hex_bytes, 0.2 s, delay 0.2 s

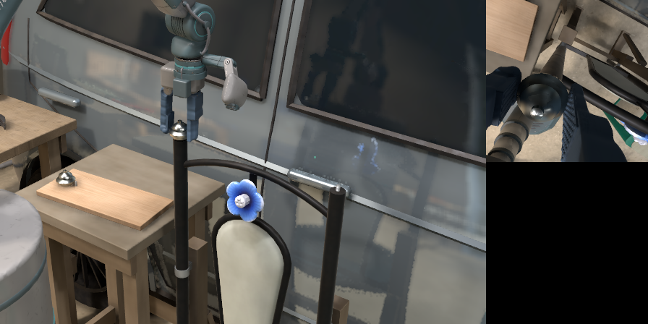R -96 627 1336, -1 100 0, 91 1 -42, 46. Base. Camera 1623, 1 46 89, 100 -3 0

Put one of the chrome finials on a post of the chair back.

800800800800800800998800800800
